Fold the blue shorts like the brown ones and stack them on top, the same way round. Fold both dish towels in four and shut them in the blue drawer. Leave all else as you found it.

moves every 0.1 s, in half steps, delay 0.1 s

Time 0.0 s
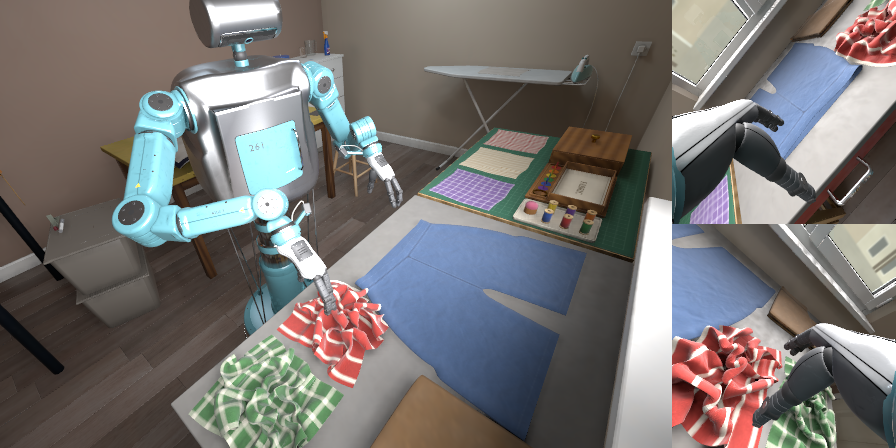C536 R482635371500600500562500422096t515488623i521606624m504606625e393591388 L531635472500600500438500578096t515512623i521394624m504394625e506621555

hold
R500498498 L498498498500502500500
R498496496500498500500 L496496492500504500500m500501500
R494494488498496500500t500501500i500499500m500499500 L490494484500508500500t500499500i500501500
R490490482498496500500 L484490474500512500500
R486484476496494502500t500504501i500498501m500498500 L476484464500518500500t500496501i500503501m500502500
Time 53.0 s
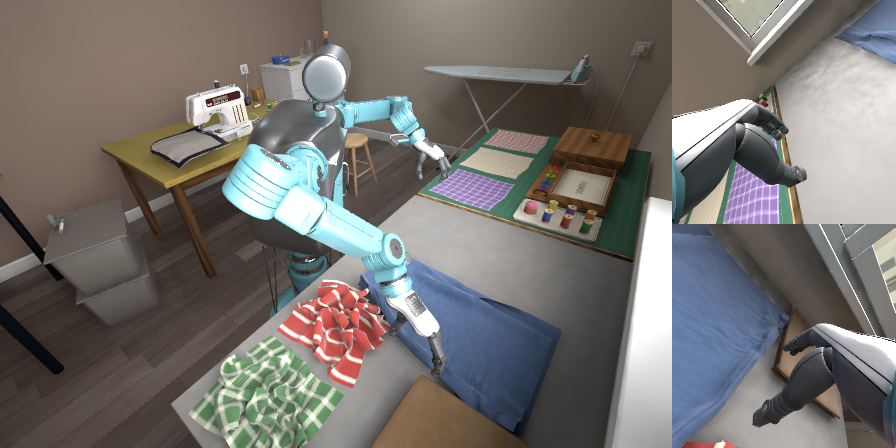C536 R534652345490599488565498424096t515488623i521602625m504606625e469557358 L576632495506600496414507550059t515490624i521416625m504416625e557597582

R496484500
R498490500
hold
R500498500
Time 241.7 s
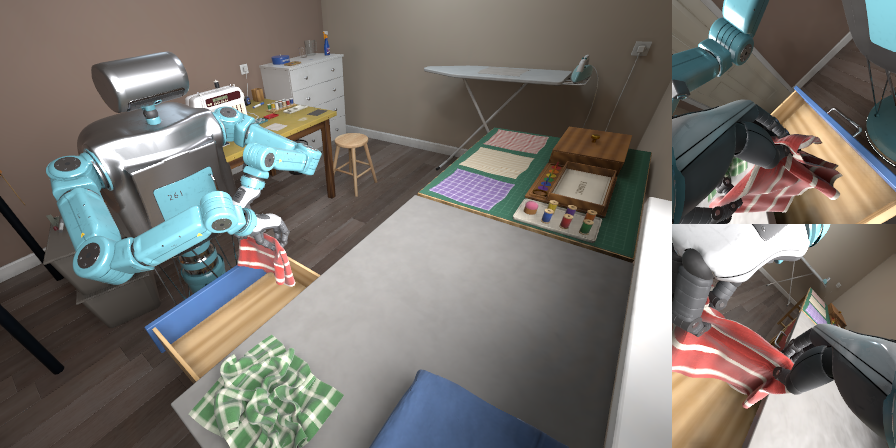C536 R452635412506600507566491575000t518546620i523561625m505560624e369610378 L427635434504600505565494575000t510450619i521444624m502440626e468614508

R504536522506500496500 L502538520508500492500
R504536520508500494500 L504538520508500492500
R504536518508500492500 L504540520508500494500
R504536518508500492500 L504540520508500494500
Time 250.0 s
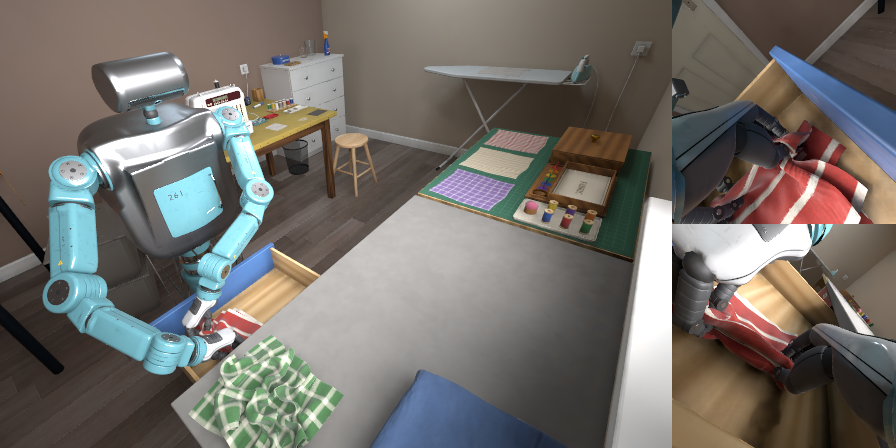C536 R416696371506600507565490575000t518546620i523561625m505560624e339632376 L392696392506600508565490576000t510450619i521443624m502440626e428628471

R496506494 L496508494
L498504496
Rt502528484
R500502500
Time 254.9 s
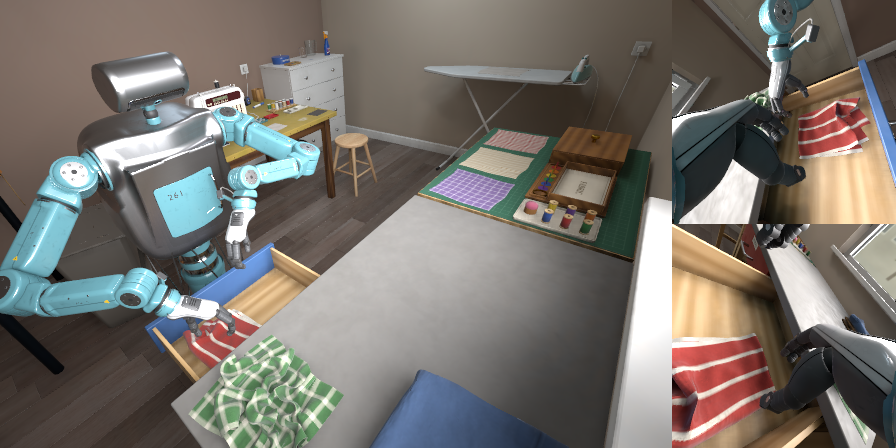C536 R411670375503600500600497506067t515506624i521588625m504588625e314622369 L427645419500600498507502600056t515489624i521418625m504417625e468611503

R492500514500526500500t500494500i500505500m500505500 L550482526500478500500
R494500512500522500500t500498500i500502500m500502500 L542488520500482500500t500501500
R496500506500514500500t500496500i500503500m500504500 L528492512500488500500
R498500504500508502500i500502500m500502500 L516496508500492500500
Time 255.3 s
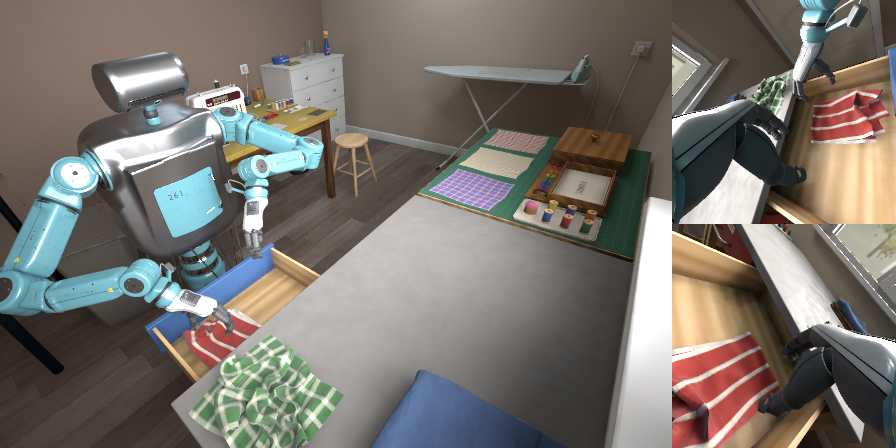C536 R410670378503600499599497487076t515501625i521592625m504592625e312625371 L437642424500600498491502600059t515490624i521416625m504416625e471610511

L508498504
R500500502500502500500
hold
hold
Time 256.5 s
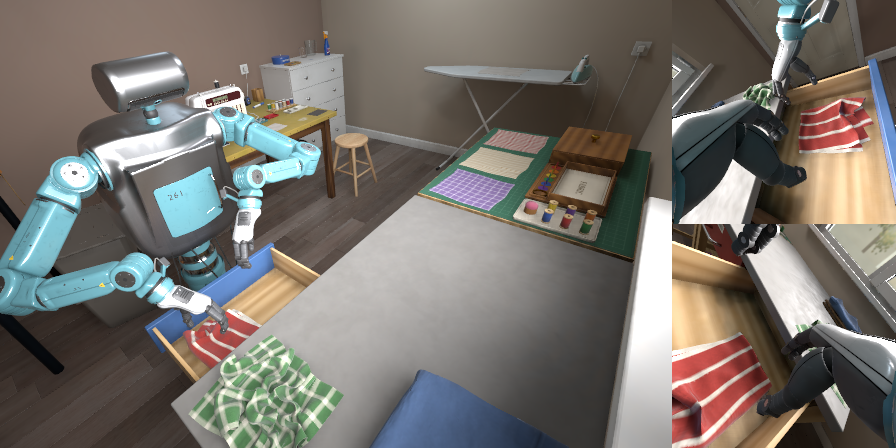C536 R408663374502600499599498485080t515499624i521594625m504594625e312622369 L428647418494600501503500600058t515490624i521417625m504417625e468612506

R490468472 L444534468504522510500i500501500
R488470468 L444532468502520510500t500499500
R484470464t500505500i500497500m500498500 L444534470498518510500m500501500
R482470460500500498500t500502500i500498500 L442536470496516510500m500500501
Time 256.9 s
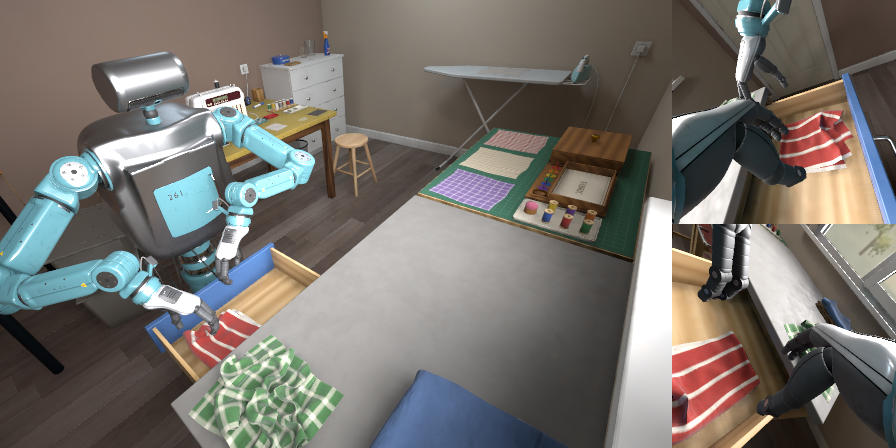C536 R406656368503600499599497485080t515499624i521594625m504594625e309617367 L415654412487599505519498598057t515489624i521417625m504417625e463616497

R478468452t500505500i500496500m500498500 L440536470494514510500t500495500i500503500m500501500
R472470446t500512501i500491501m500495500 L438536470494514510500t500499500i500502500m500501500
R470470444t500502500i500498500m500499500 L440538470494514510500t500495500i500503500m500503499
R470472444t500498500 L442540470492512510500t499500500i500501500m500501500
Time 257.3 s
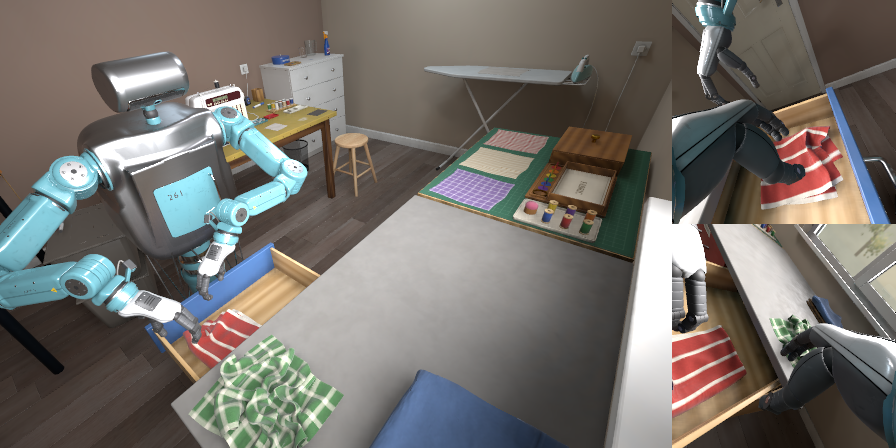C536 R401650357504600499599496486067t515507625i521587626m504590625e304611366 L402662405480598503529503596052t515486624i521419625m504418625e456622490

R474474448500500498500t500495499m500501500 L446542474492512510500t500501500i501500500m500501500
R476480456t500498500i500501500m500499500 L450544478494514510500t500501500i500499500
R482486468 L456546482494514510500t500501500
R490492480 L462550488494512510500
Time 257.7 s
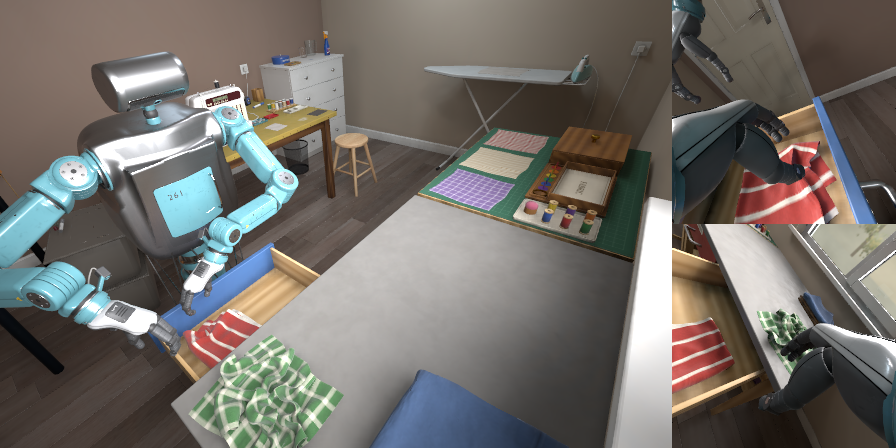C536 R395645347505600500599495486071t515504625i521589625m504590625e300606366 L391671400473596501538510592052t515486624i521420625m504419625e447627486

R496496490 L470556494
L476560496e474518494
L482556498
L488546500
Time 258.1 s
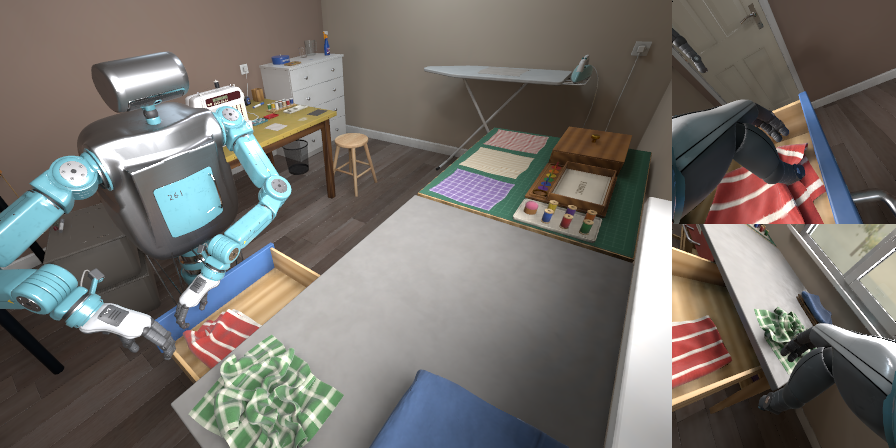C536 R395644345505600500599495486070t515504625i521589626m504590625e299605366 L384683398470595500542513590052t515486624i521419625m504419625e441632484

L492532500
L496520500
L500510500
hold
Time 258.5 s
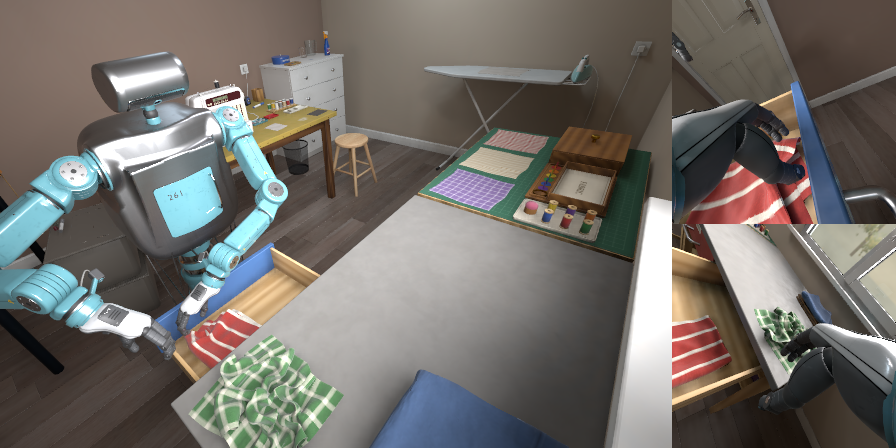C536 R395644345505600499599495486070t515504625i521589626m504590625e299605366 L383689398470595500541513590052t515486624i521419625m504419625e437635484

hold
L500500500
L500502500
hold
L500506500
L500508498
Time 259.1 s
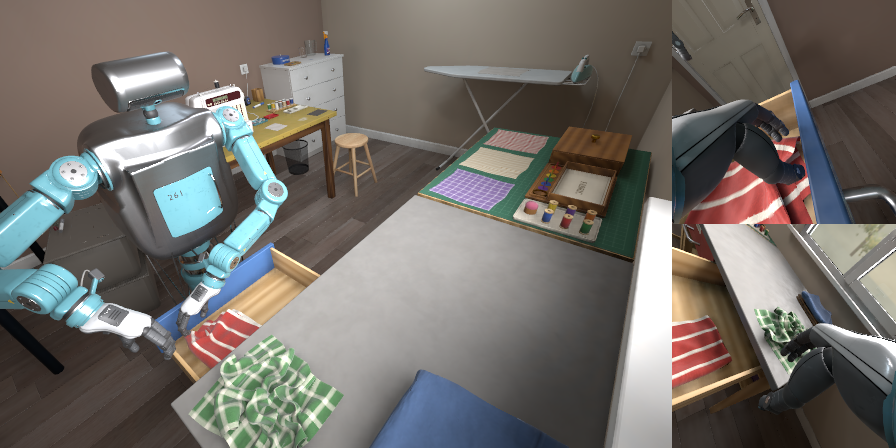C536 R395644345505600500599495486070t515504625i521589626m504590625e299605366 L383690398470595500541513590052t515486624i521419625m504419625e437635484

L500510498500502500500
L500510500
L500512500
L500512500
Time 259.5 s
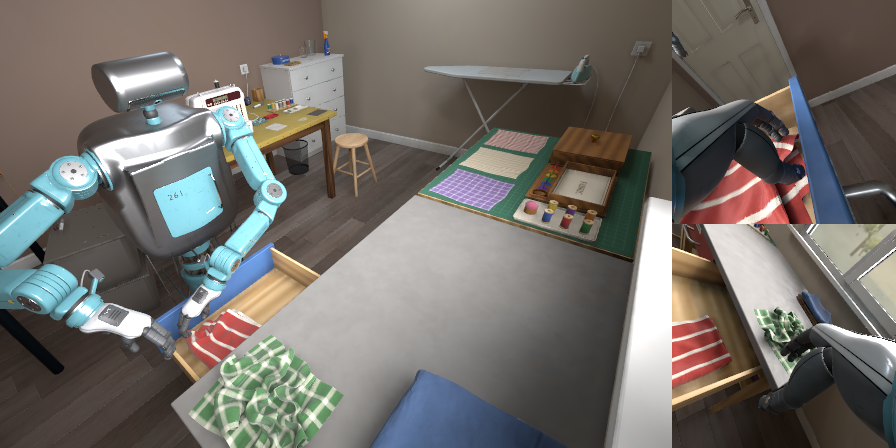C536 R395644345505600500599495486070t515504625i521589626m504590625e299605366 L383692398470595500542513590052t515486624i521419625m504419625e436635484

L500512498
L500512498
L500512498
L500512500
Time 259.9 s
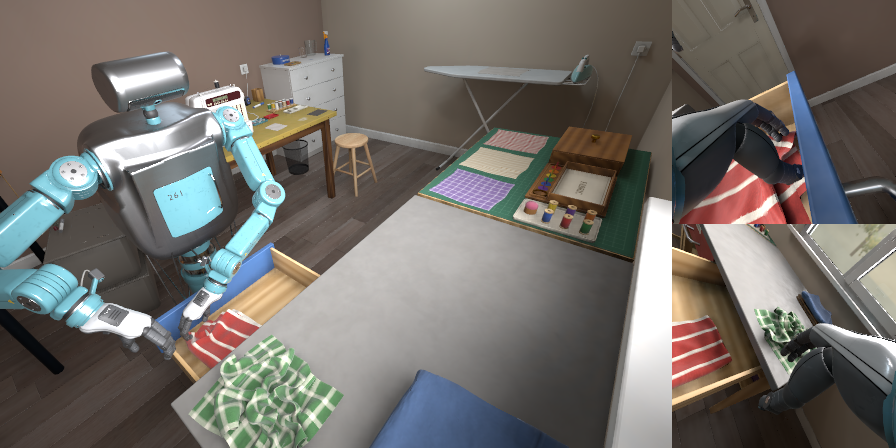C536 R395644345505600500599495486070t515504625i521589626m504590625e299605366 L383695397470595500542513590052t515486624i521419625m504419625e435636483

L500512500
L500512500500502500500
L500510498
L502510498
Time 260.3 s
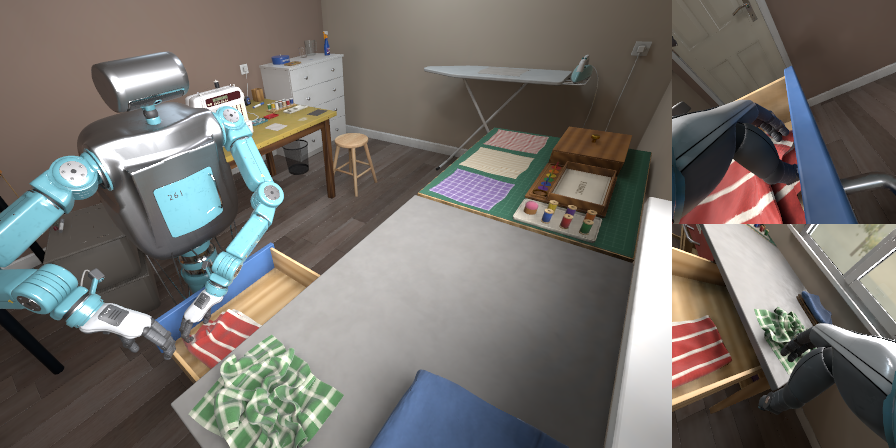C536 R395644345505600500599495486070t515504625i521589626m504590625e299605366 L383697397470595500543513589052t515486624i521419625m504419625e433637483

L500510498
L500512500
L500500500
L500500502
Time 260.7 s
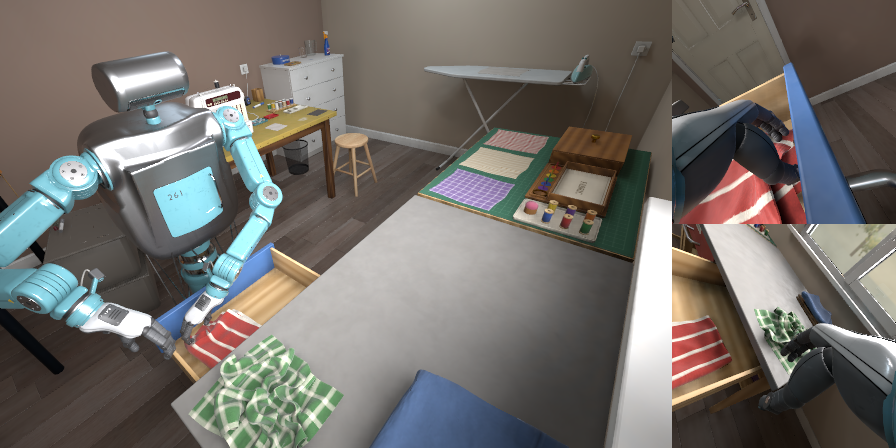C536 R395644345505600499599495486070t515504625i521589626m504590625e299605366 L383698397470595500543513589052t515487624i521419625m504419625e432637483

hold
hold
hold
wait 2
L500502500496496502500
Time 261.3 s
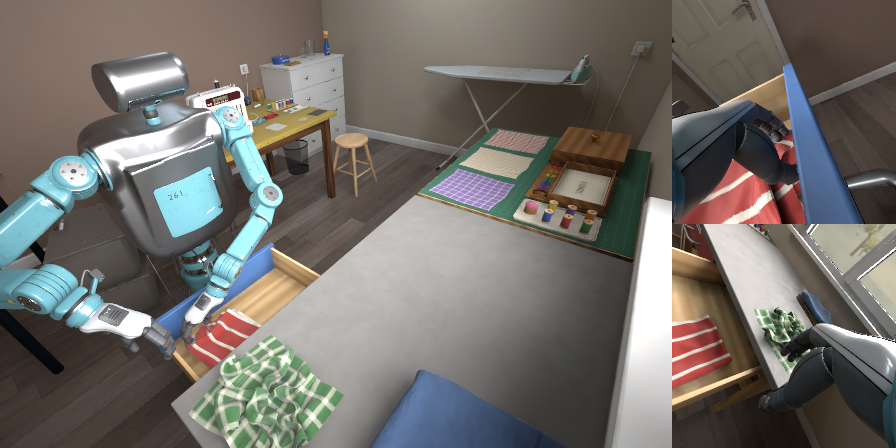C536 R395644345505600500599495486070t515504625i521589626m504590625e299605366 L383698397470595500543513589052t515486624i521419625m504419625e433637483

L502504500492494506500
L502506502492494504500t500501501
hold
L500506502
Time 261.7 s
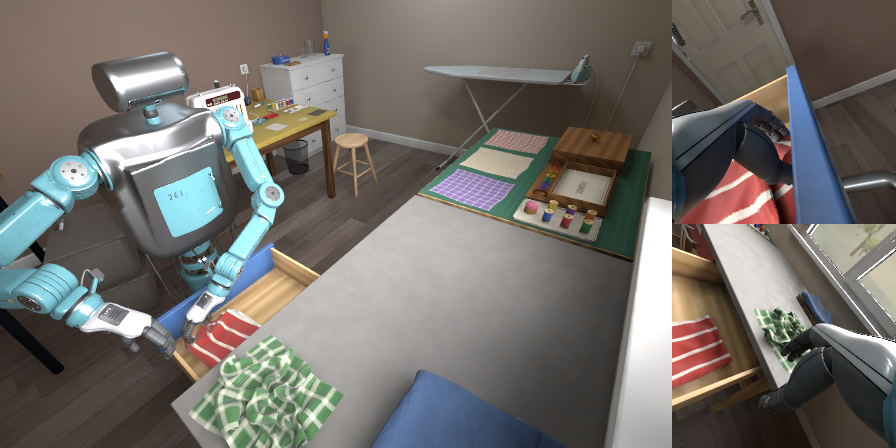C536 R395644345505600499599495486070t515504625i521589626m504590625e299605366 L384698397468595495539518590052t516487624i521419625m504419625e433639485

L500506502
L500504502
Lt499503500i500498500m500498500
L500504502500502500500
Lt499504499
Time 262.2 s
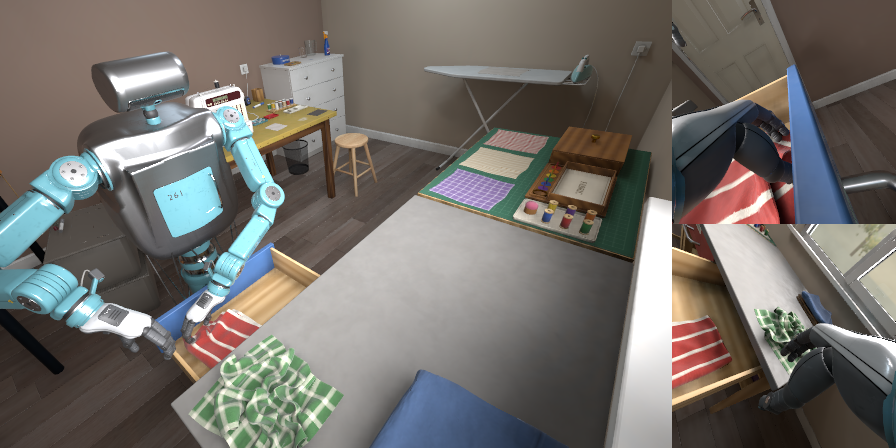C536 R395644345505600500599495486070t515504625i521589626m504590625e299605366 L384698397468595495539518590053t516487625i521419625m504419625e433639485

L502504502502504500500t499506499i500497500m500497500
Li500499500m500499500
L502504502502502500500t498509499i500496500m500496500
L502504502502502498500t498506500i500499500m500499500
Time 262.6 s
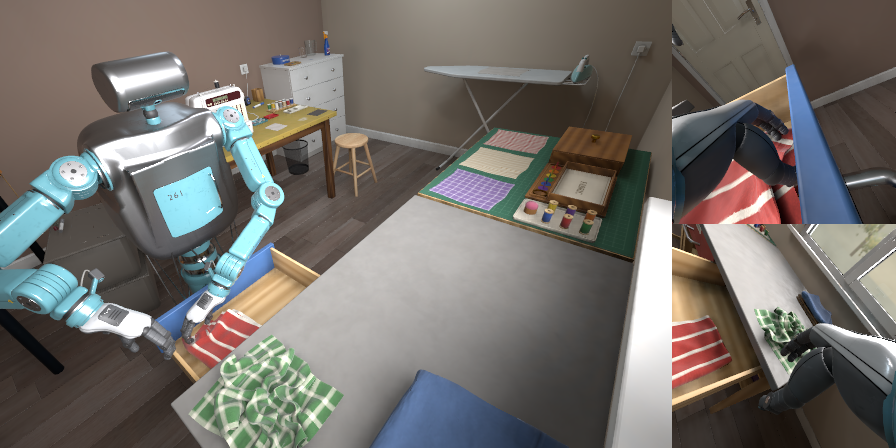C536 R395644345505600500599495486070t515504625i521589626m504590625e299605366 L384698397468595497541517590058t516490624i521416625m504416625e433638485

L502504502502504498500t498510500i500496500m500496500
L502504504502504498500t499507500i500499500m500498500
Lt499510500i500495500m500495500
L502506504502502500500t499507500i500498500m500498500
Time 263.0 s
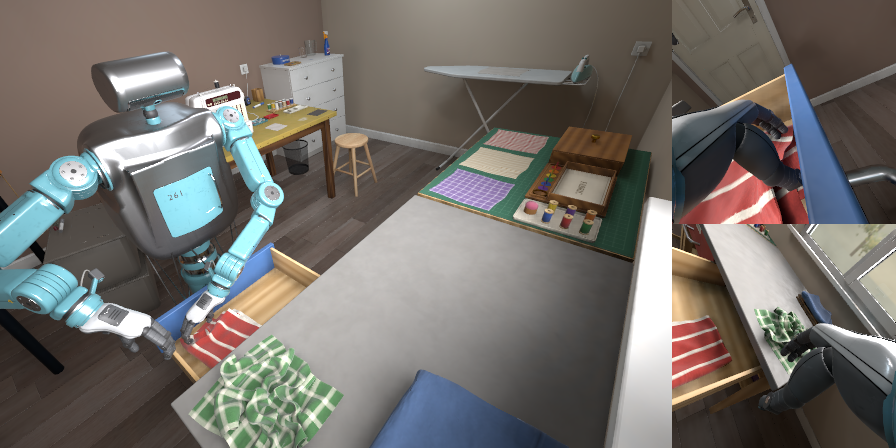C536 R395644345505600499599495486070t515504625i521589626m504590625e299605366 L384698398469595500543514589067t515496624i521413625m504413625e433638484

L504506504502502500500t499509499i500495500m500495500
L504506504502502498500i500497500m500497500
Lt498508499i500495500m500495500
L502504504500504500500i500497500
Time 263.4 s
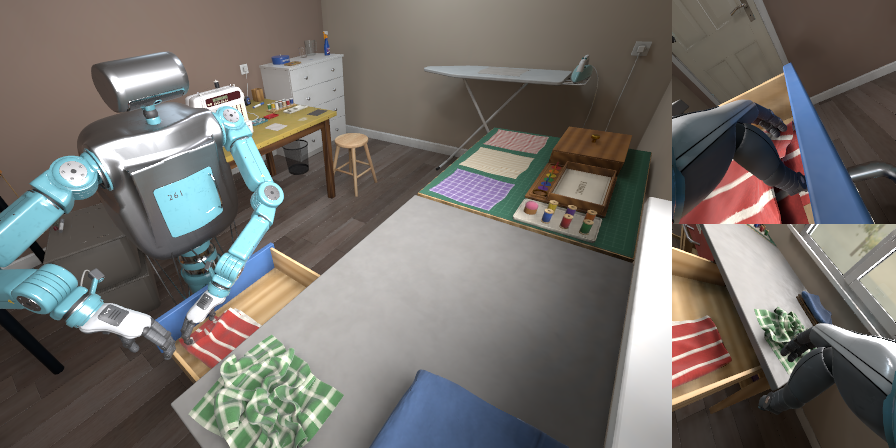C536 R395644345505600500599495486070t515504625i521589626m504590625e299605366 L384698398470595501544513589079t516502624i521409626m504409625e433637483

L502504504500504500500t498507499i500496500m500496500
Li500497500m500497500
L502504502502502500500t498505499i500496500m500496500
Lt499503500
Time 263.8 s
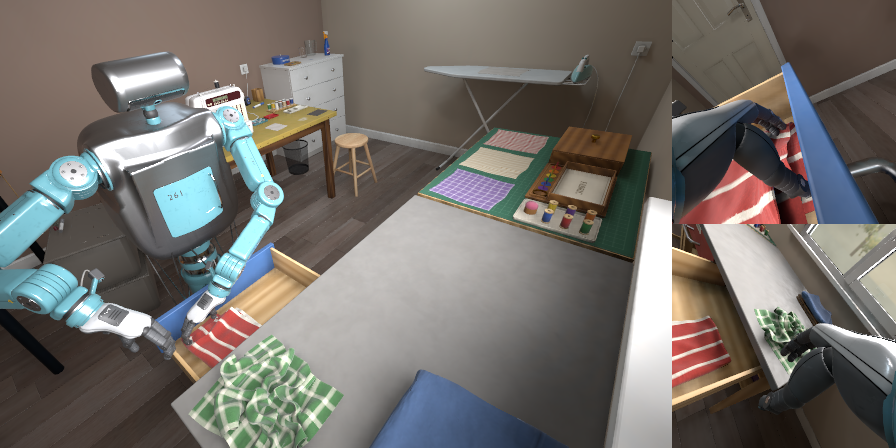C536 R395644345505600500599495486070t515504625i521589626m504590625e299605366 L384698399470595503546512588088t515508623i521404626m504405625e433637483

L502502502500502498500t499504500i500497500m500496500
L502504504t499502500
L502504504500502500500t499502499i500497500m500496500
Lt499503499i500496500m500495500
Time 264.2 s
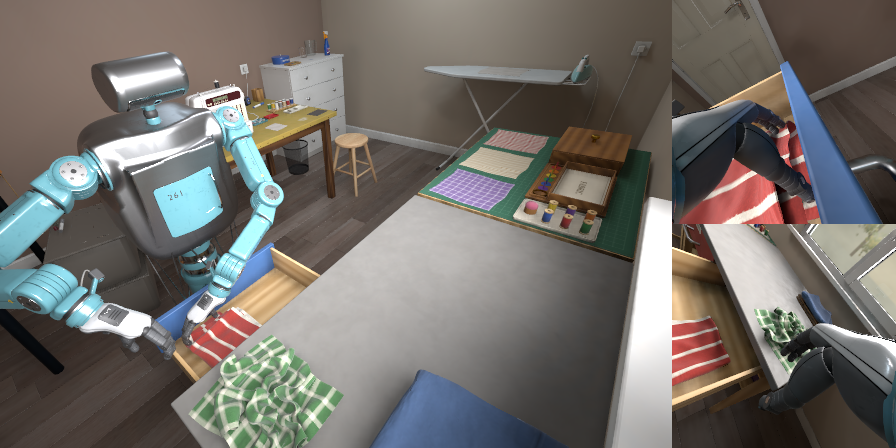C536 R395644345505600499599495486070t515504625i521589626m504590625e299605366 L385698399471596504547511588096t515511623i521400626m504401625e433636483

L502504502500502500500t500503499
L502504502t500501499i500499500m500499500
L502502504500502500500t500502499i500497499m500497500
hold
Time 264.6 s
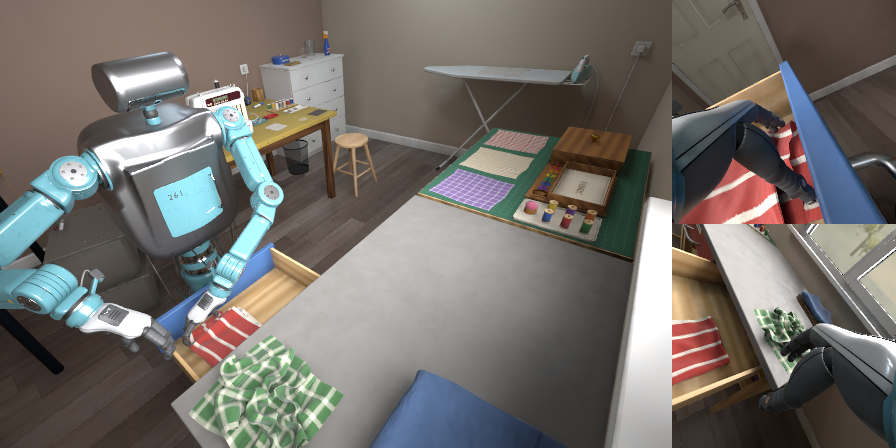C536 R395644345505600500599495486070t515504625i521589626m504590625e299605366 L385699399471596505548510587096t515513623i521398625m504397625e433636483

L502502502i500497499
L500502500500500500500
L500502500t499500499
Lt499499500
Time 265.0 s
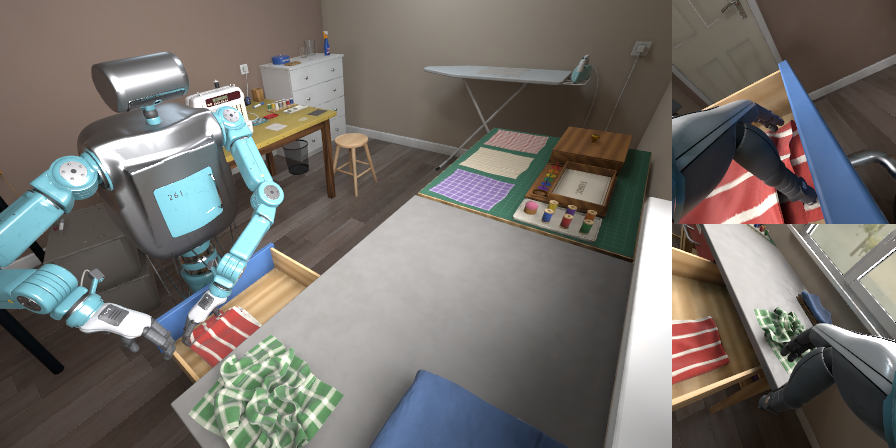C536 R395644345505600500599495486070t515504625i521589626m504590625e299605366 L385699400471596505548510587096t515514622i521394624m504394625e434636483

Lt500497500
Lt500496501
Lt500494501
Lt500493502
Lt500492502
hold
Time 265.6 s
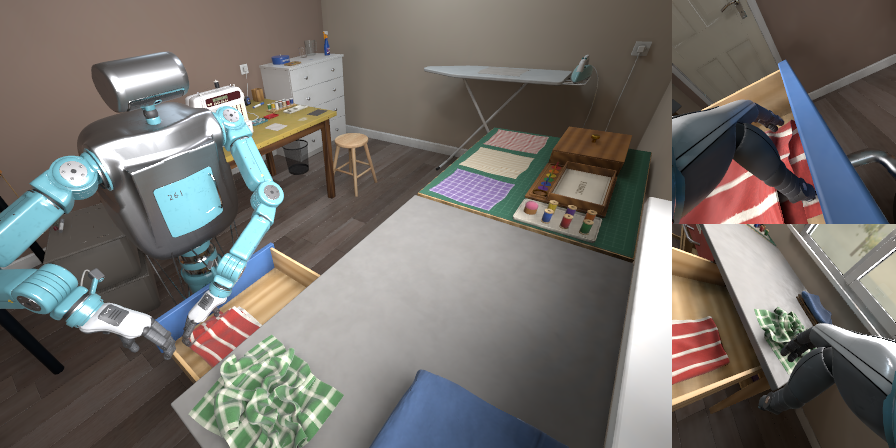C536 R395644345505600499599495486070t515504625i521589626m504590625e299605366 L385699400471596506548509587096t516510622i521394624m504394625e434636483

Lt499496501
Lt499498500
Lt498499500
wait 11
Lt498499500
hold
hold
hold
hold
hold
hold
hold
hold
Lt498498500
hold
hold
Lt498499500
hold
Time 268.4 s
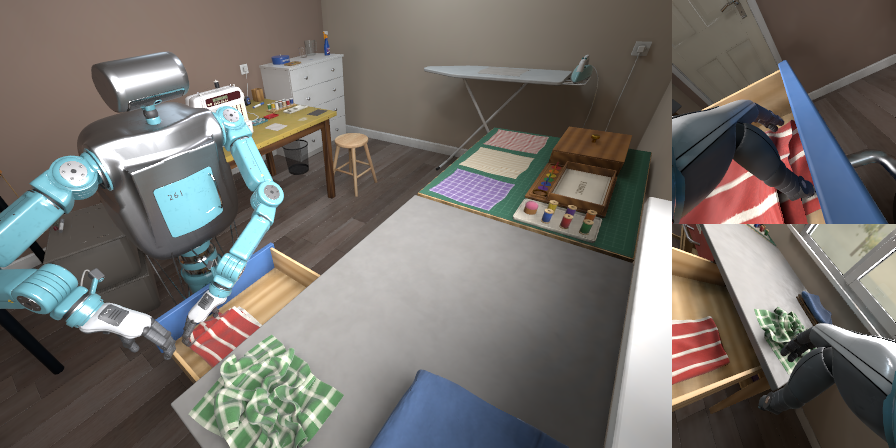C536 R395644345505600500599495486070t515504625i521589626m504590625e299605366 L385699400471596506548509587096t516508623i521394624m504394625e434636483

hold
L500498500t498496502i500502501m500502500
L502494500t498496501
L504484498t499497501m500502500
L504474496t500498502i500504501m500504500
L508464494t501502501
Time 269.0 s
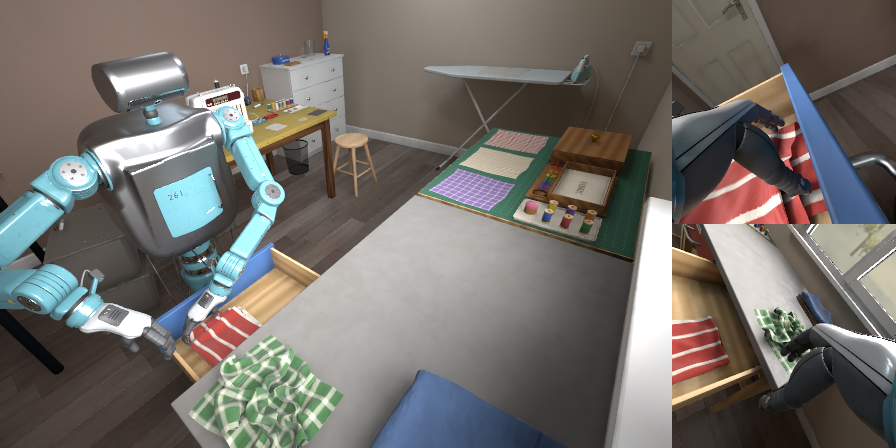C536 R395644345505600500599495486070t515504625i521589626m504590625e299605366 L386696400471596505548510587093t514504624i521396625m504396625e435636483

L512454494t501500500m500502500
L518444494502494496500t501500500
L520438494502488492500t501491501i500505501m500502500
L528432498502482488500t500500499i500501500
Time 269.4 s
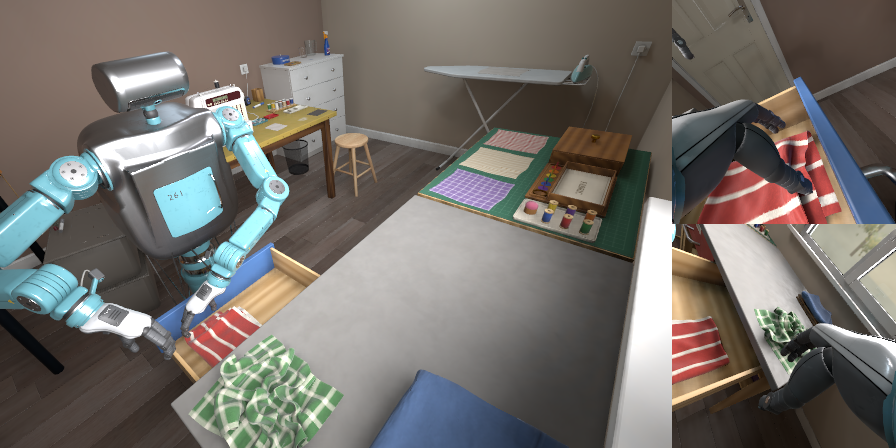C536 R395644345505600500599495486070t515504625i521589626m504590625e299605366 L389686398473596505546508588090t515505625i521400626m504399625e439632482

L536426500504480486500t500498499i500503499m500505500
L544424502504478486500t500501499m500505500
L546426502504476486500t500498500i500503499m500505500e538456500
L550434504502474486500t500494501i500502501m500502500
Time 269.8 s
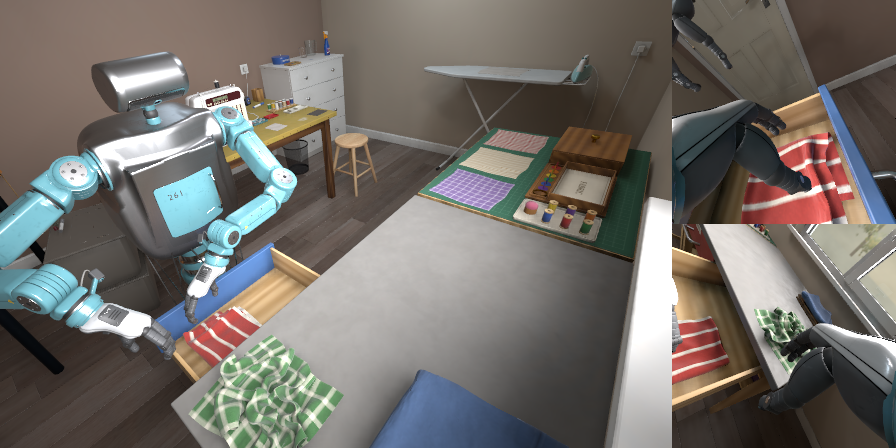C536 R395644345505600500599495486070t515504625i521589626m504590625e299605366 L397670398482598504532502595083t515502624i521404625m504404625e447625483

L552442502502472488500t500486501i500507501m500504500
L556446502500470490500t500498500i500503500m500501500
L560448502498468492500t500491500i500508500m500504500
L564452502498466492500t500505499i500498499m500502500
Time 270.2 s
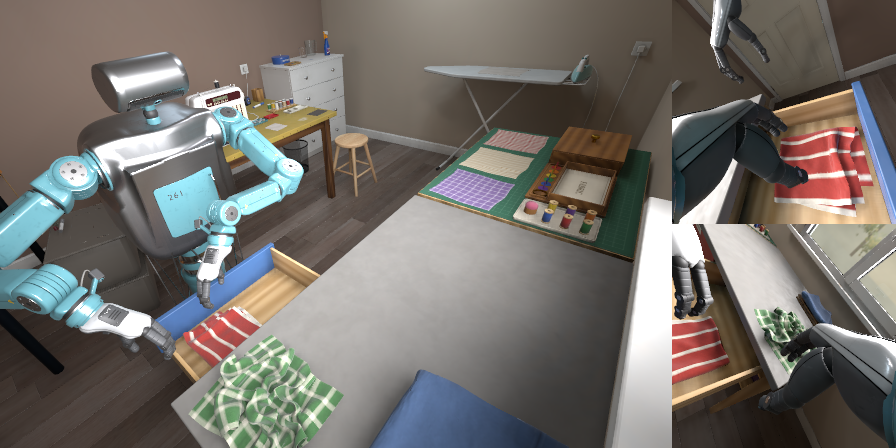C536 R395644345505600500599495486070t515504625i521589626m504590625e299605366 L409658399490599501512500599070t515494625i521409626m504407625e454618484

L566456502498466490500t500498500i500501500
L568460502498468490500t500505500i500498500m500501500
L570464504498470492500t500502500
L564472504498474494500i500501500m500502500
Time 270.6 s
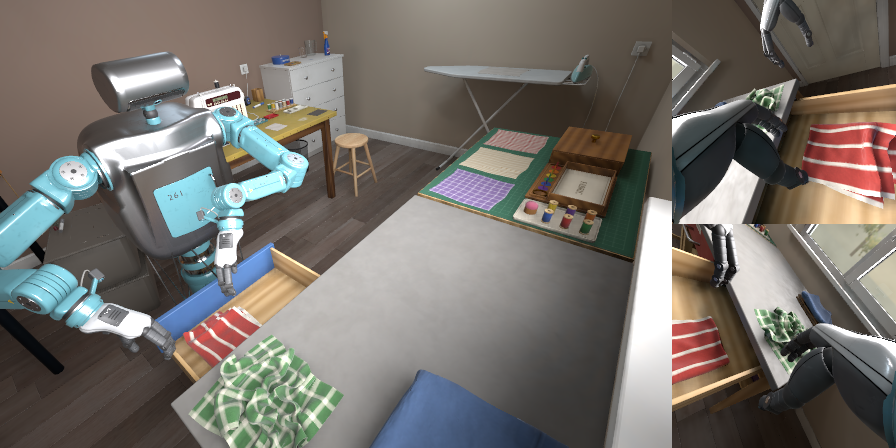C536 R395644345505600500599495486070t515504625i521589626m504590625e299605366 L424649399497600498487502599070t515495625i521410626m504409625e458613487

L554478502498478494500
L536486500500484496500t500495500i500503500m500502500
L522492500500490496500t500500499i500501500m500501500
L510498500t500494500i500504500m500503500
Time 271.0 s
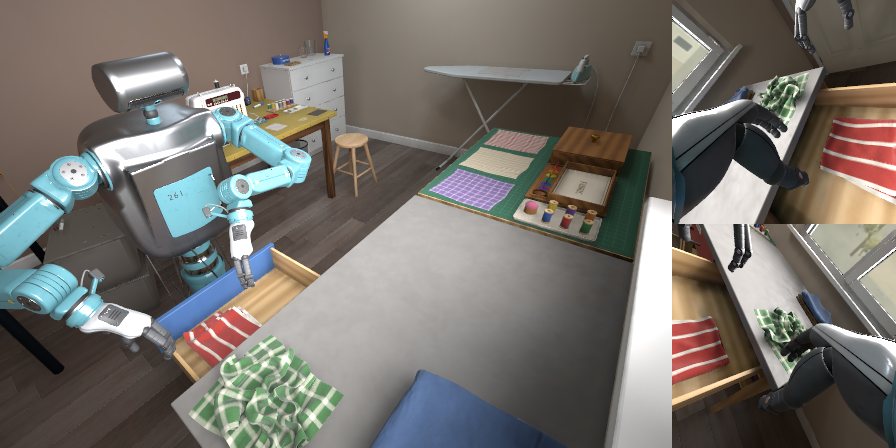C536 R395644345505600500599495486070t515504625i521589626m504590625e299605366 L434644400500600496473504596068t515494625i521411626m504411625e461611489

Lt500502500i500499500m500499500
Lt500502500m500499500
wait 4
L498500498
hold
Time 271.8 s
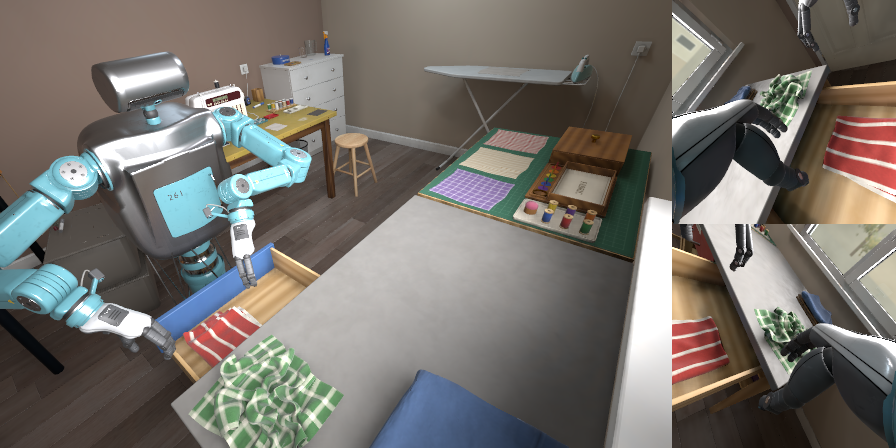C536 R395644345505600500599495486070t515504625i521589626m504590625e299605366 L435644400501600496472504596070t515495624i521411626m504411625e461610489

hold
hold
L500500502
R502500502 L502500504 B500499500
R504500506 L504500506 B500497500
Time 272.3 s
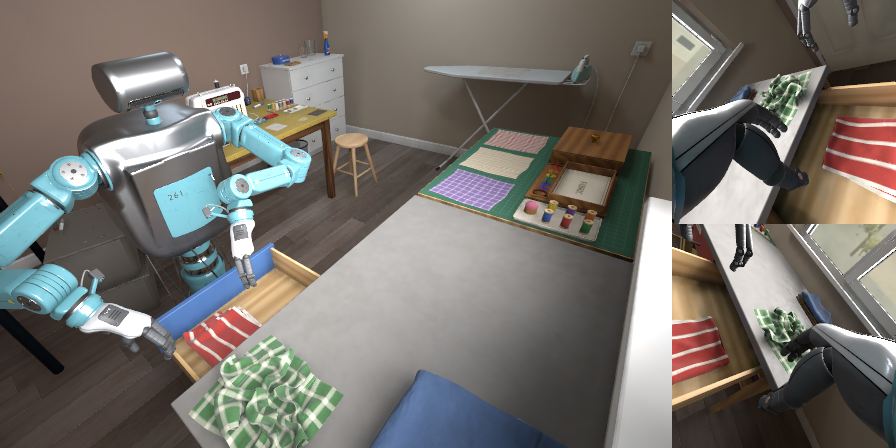C536 R395644345505600500599495486070t515504625i521589626m504590625e299605366 L434644400501600496472504596070t515495624i521411626m504411625e461610489

R506500508 L506500506 B500495500
R506500510 L508500508 B500494500
R508500512 L510500512e510494514 B501493500
R512500514 L510500516 B501491500
